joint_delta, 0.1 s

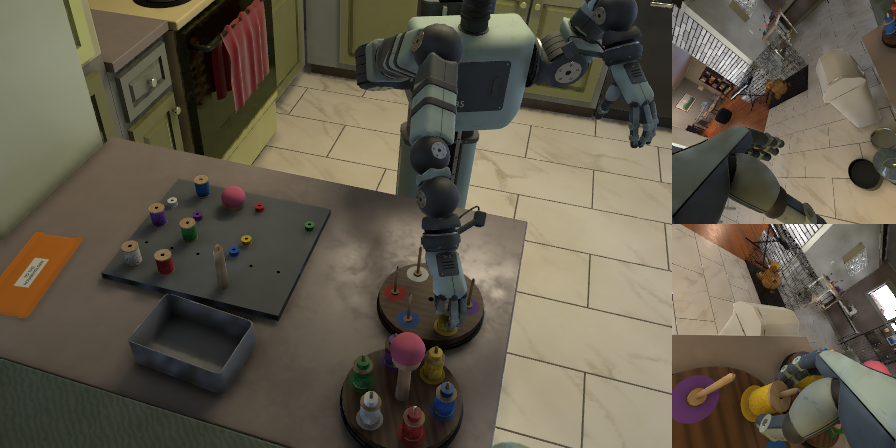R joints 128 -15 -19 76 -22 -13 15, 667 -171 67, 1 -3 -100, 100 8 1, 39, tips 13 13 104, 20 65 105, 6 66 105, -8 34 55. L joints 169 23 49 111 67 -28 2, 446 168 280, 0 0 -100, -96 -29 0, 81, tips 13 10 103, 18 -89 104, 3 -89 105, -11 -90 102. Torso joints 717. Base. Camera 1383 -436 910, -75 7 -66, 9 100 0

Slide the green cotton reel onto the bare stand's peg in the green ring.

R512501501498496487501502t500498500i500502500m500500500r500500500 L501500500501500500500500 B500500500
